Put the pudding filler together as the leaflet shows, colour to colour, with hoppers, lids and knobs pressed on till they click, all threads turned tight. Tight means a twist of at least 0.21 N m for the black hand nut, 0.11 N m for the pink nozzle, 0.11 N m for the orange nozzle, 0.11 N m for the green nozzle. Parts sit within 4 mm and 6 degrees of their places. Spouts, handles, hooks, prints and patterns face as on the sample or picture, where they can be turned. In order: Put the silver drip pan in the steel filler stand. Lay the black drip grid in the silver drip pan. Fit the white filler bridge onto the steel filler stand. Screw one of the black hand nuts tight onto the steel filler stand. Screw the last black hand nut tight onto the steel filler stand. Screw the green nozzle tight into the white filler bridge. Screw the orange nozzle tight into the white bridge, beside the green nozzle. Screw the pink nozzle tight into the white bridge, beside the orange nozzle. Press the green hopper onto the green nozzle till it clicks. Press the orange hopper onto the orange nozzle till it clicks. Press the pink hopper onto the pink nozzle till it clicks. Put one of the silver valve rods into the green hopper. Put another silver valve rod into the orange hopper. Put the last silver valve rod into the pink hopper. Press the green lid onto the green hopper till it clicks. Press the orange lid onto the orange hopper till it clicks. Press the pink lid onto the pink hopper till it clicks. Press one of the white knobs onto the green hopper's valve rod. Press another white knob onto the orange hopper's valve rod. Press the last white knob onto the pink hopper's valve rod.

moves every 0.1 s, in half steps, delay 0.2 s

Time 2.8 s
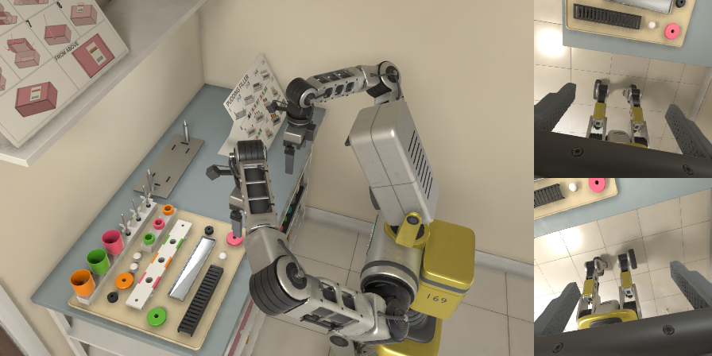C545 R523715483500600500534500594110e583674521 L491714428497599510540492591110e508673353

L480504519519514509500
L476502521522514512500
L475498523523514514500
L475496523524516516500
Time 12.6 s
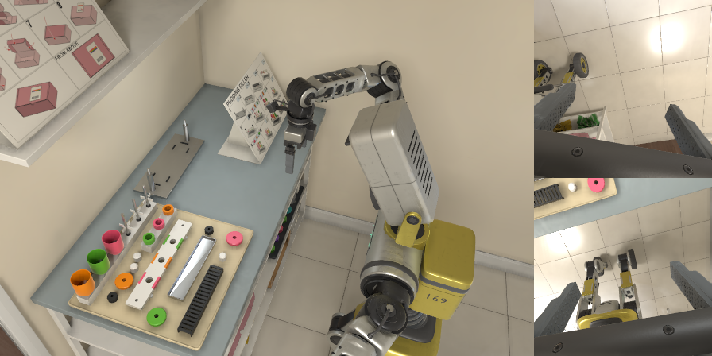C545 R524715484500600500536500593110e584674521 L580758269500600500431500427110e518717304

L498500501 B500500463
B500500455
B500500448
B500500441
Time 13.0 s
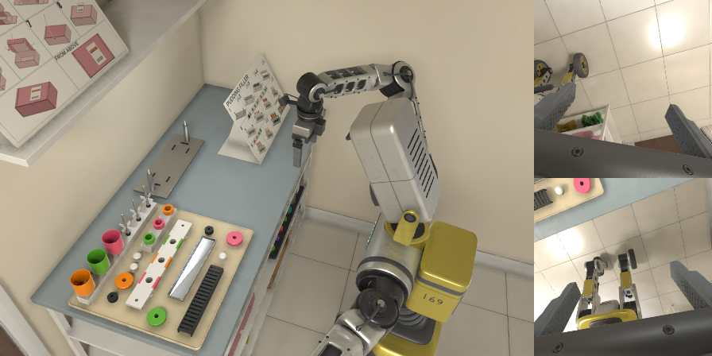C545 R533715491500600500546500589110e597674522 L564758271500600500424500435110e507717313

B500500436
L498500501 B500500431
R503500500 B500500427
B500500423
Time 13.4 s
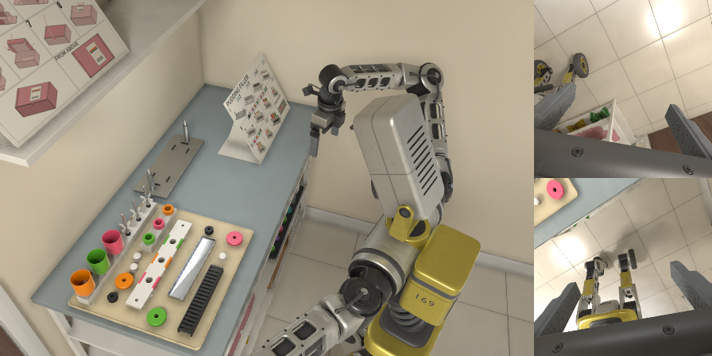C545 R547715500500600500560500580110e612674521 L541758278500600500414500449110e494717327

B500500421
B500500419
B500500418
B500500418
